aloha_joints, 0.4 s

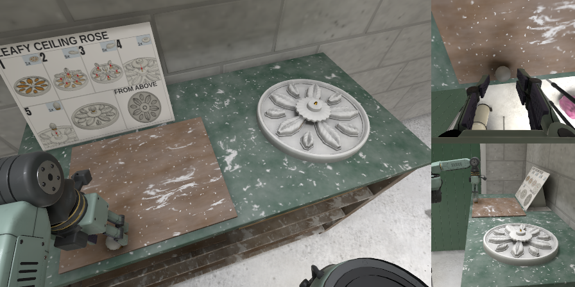R joints -113 102 75 115 73 98 3, 476 343 76, 0 0 -100, -12 -99 0, 54. Torso joints 618. Base. Camera 296 145 553, 57 -15 -80, -29 -96 -2
[-1.973, 1.782, 1.310, 1.999, 1.269, 1.714, 0.044, 0.45, 0.618, 0.000, 0.000, 0.000]

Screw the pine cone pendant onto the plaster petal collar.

[-1.980, 1.737, 1.377, 2.037, 1.336, 1.666, 0.035, 0.45, 0.618, 0.000, 0.000, 0.000]
